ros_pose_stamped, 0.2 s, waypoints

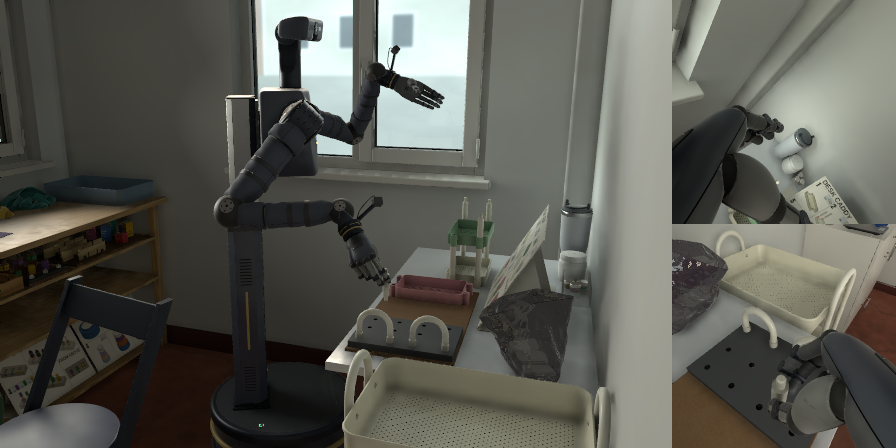R 266 -522 142, 53 -8 -84, -15 -99 0, 12, tips 15 35 124, 22 62 124, 4 60 122, -10 40 66, -22 39 60. L 539 116 584, 38 -86 -33, -84 -47 25, 96, tips 15 12 123, 21 -106 124, 4 -106 125, -13 -107 122, -28 -104 102. Base. Camera -30 -2039 690, 11 96 -25, 99 -11 0
right_pose: {position: {x: 0.2663, y: -0.5224, z: 0.1424}, orientation: {x: 0.957, y: -0.072, z: 0.281, w: 0.020}}
right_gripper: {position: 0.0115}
right_thumb: {thumb_x: 0.0145, thumb_y: 0.0346, thumb_z: 0.1243}
right_index: {index_x: 0.0222, index_y: 0.0621, index_z: 0.1242}
right_middle: {middle_x: 0.0037, middle_y: 0.0602, middle_z: 0.1220}
right_ring: {ring_x: -0.0097, ring_y: 0.0403, ring_z: 0.0662}
right_little: {little_x: -0.0216, little_y: 0.0391, little_z: 0.0598}
left_pose: {position: {x: 0.5389, y: 0.1158, z: 0.5837}, orientation: {x: 0.737, y: -0.348, z: 0.439, w: 0.379}}
left_gripper: {position: 0.0960}
left_thumb: {thumb_x: 0.0150, thumb_y: 0.0120, thumb_z: 0.1231}
left_index: {index_x: 0.0211, index_y: -0.1056, index_z: 0.1242}
left_middle: {middle_x: 0.0040, middle_y: -0.1062, middle_z: 0.1253}
left_ring: {ring_x: -0.0126, ring_y: -0.1069, ring_z: 0.1215}
left_little: {little_x: -0.0282, little_y: -0.1044, little_z: 0.1022}
base: {forward: 0.0000, left: 0.0000, turn_left: 0.000}

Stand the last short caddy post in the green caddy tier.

right_pose: {position: {x: 0.3126, y: -0.5009, z: 0.1602}, orientation: {x: 0.959, y: -0.021, z: 0.281, w: 0.005}}
right_gripper: {position: 0.0000}
right_thumb: {thumb_x: 0.0145, thumb_y: 0.0424, thumb_z: 0.1222}
right_index: {index_x: 0.0220, index_y: 0.0591, index_z: 0.1228}
right_middle: {middle_x: 0.0040, middle_y: 0.0562, middle_z: 0.1201}
right_ring: {ring_x: -0.0097, ring_y: 0.0403, ring_z: 0.0663}
right_little: {little_x: -0.0214, little_y: 0.0391, little_z: 0.0598}
left_pose: {position: {x: 0.5392, y: 0.1157, z: 0.5837}, orientation: {x: 0.737, y: -0.348, z: 0.439, w: 0.379}}
base: {forward: 0.0000, left: -0.0001, turn_left: 0.000}
